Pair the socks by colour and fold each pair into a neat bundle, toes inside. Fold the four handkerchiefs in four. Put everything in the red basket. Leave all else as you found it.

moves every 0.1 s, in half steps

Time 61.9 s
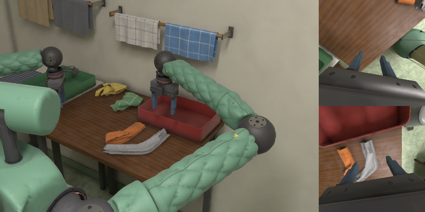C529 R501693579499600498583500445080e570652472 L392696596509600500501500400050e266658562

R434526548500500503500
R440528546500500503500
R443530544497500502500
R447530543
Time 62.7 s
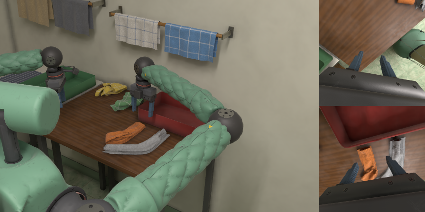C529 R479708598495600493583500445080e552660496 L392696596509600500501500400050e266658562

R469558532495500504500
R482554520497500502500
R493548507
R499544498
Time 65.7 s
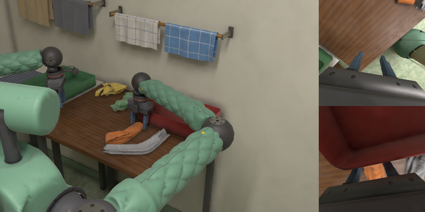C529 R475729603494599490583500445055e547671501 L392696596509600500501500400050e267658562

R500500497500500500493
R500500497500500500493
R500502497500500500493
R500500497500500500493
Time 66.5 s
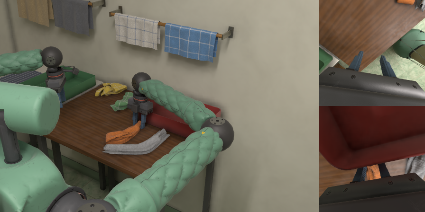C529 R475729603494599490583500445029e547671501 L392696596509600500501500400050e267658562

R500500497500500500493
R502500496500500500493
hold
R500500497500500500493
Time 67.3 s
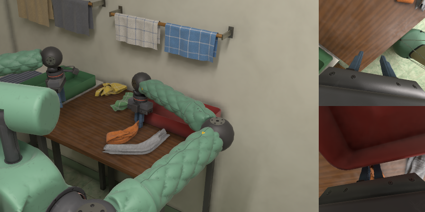C529 R475729603493599490583500445008e547671501 L392696596509600500501500400050e267658562

hold
R500500497500500500497
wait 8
R499494496503500498500
R498484494508500494500
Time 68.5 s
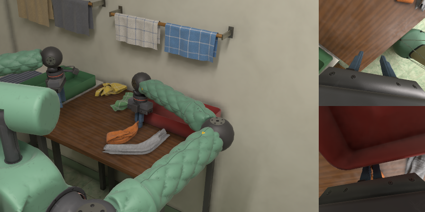C529 R475729603494599491583500445007e547671501 L392696596509600500501500400050e266658562

R497472492514500492500
R496464491517500490500
R495462486521500488500
R495464486519500486500
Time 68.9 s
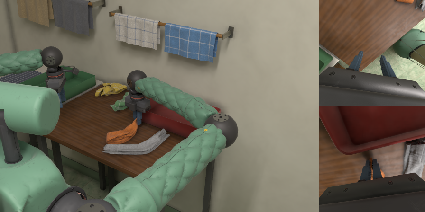C529 R474723601501600502583500445007e549665499 L392696596509600500501500400050e266658562

R494466485521500485500
R490468483522500486500
R489468478524500485500
R490470475524500485500
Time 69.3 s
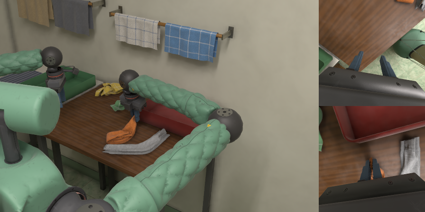C529 R472717599510598516583500445007e552658495 L392696596509600500501500400050e266658562

R488474474523500484500
R487480475521500485500
R486482473522500486500
R484482472522500486500
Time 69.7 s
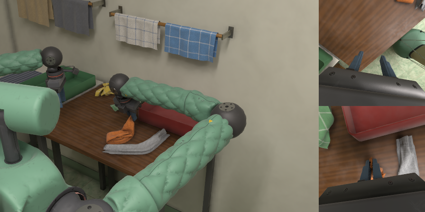C529 R469712593522592534583500445007e553652493 L392696596509600500501500400050e266658562

R485484469523500484500
R482484468523500484500
R483490470522500486500
R483494470522500486500
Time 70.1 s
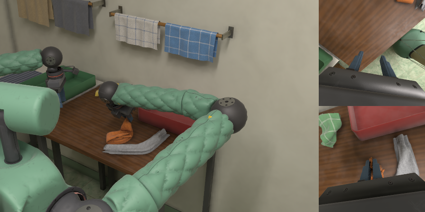C529 R466710588531582548583500445007e552647492 L392696596509600500501500400050e267658562

R485498469519500486500
R485502469519500486500
R483506470519500486500
R483508470521500488500
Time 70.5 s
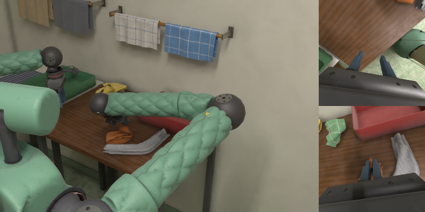C529 R463711582539571559583500445007e550644493 L392696596509600500501500400050e267658563

R484508472521500488500
R487512472519500486500
R485514476519500486500
R485516476519500489500
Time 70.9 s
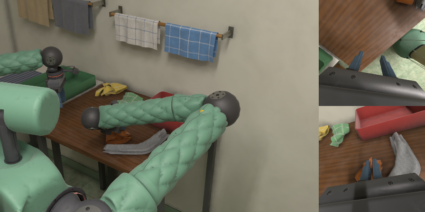C529 R459714577545557568584500445007e546644496 L392696596509600500501500400050e267658563

R488520479519500489500e470506527
R489522481518500487500e461488528
R490520483515500489500e457476526
R493512487510500493500e467478519
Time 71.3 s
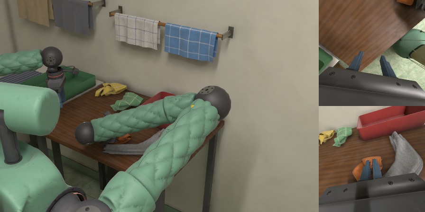C529 R457719573549545575584500445007e540641501 L392696596509600500501500400050e267658563

R499506491e481490511
hold
R500498497501500502500
hold
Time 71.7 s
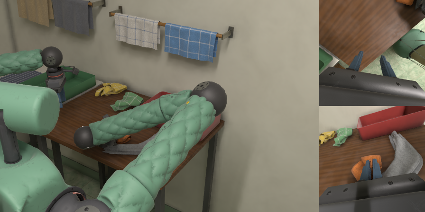C529 R456720572550542576584500445007e537639502 L392696596509600500501500400050e267657563

hold
hold
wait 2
R499498498
hold
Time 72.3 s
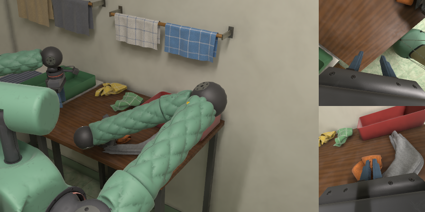C529 R456720573549542576584501445007e537639502 L392696596509600500501500400050e267657563

hold
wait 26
R499500498500508500500e476498515
R494500499500514500500e462490523
R490500500500516500500e453488527
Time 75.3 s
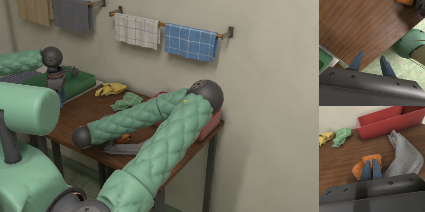C529 R456720573553542573581500441007e534637504 L392696596508600500501500400050e267658563

R490500497500516500500e456490524
R492500496500516500500e458490523
R492500496500516500500e459492522
hold
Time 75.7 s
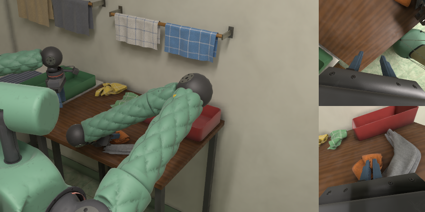C529 R454721573561542567574500432007e525634508 L392696596509600500501500400050e267657563

hold
R502496499
hold
hold
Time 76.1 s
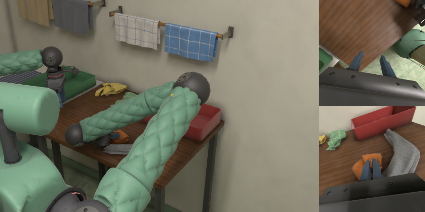C529 R453721573562542566573500431007e524633508 L392696596509600500501500400050e267657563

hold
R499498498500500500540
R500498497500500500540
R500498497500500500540
R500496497500502500540
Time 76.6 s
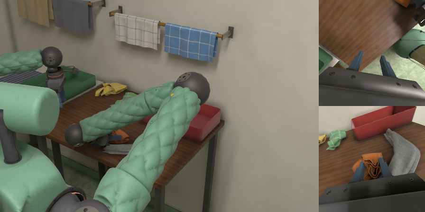C529 R453721573562542566573500431050e524633508 L392696596509600500501500400050e267658563

R500496497500502500526
hold
R500498497
hold
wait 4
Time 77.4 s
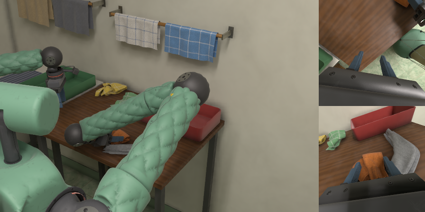C529 R453721573563542565572500431065e524634509 L392696596509600500501500400050e267658563

hold
hold
R493488490e484476502
R484476482498498504500e469448495
R477464475495500506500e479452491
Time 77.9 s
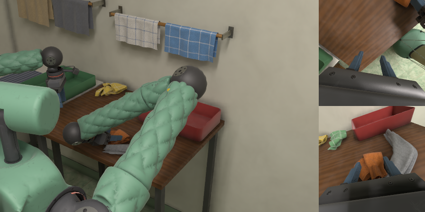C529 R451718571562544565573500431065e521628508 L392696596509600500501500400050e267657563

R479458471491502509500
R488458477487504512500
R496458481481504518500
R504462482479506522500
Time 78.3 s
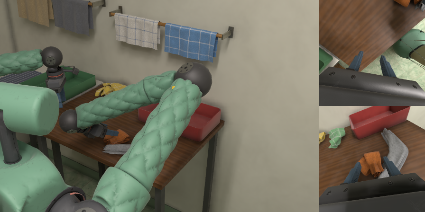C529 R449710566558557558571500429065e525623503 L392696596509600500501500400050e267657563

R508464480479506522500
R512464479481508521500
R514466478481506521500
R515474479483506517500
